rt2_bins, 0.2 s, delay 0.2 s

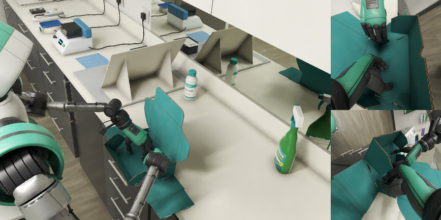R 478 -112 45, 59 0 -80, -13 99 -10, 0, tips 18 42 123, 24 55 126, 5 52 124, -12 48 121, -28 50 110. L 459 40 18, 10 4 -99, -49 87 -1, 44, tips 15 -17 124, 21 -77 126, 4 -76 125, -12 -77 122, -28 -79 109. Base. Camera -33 -843 956, 47 67 -58, 84 -54 5

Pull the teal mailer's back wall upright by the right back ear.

0 128 128 128 128 128 128 255 128 128 128 128 128 128 128 128 128 128 128 128 128 128 128 128 128 128 128 128 128 131 128 128 128 128 128 128 128 128 128 128 128 128 128 128 128 128 128 128
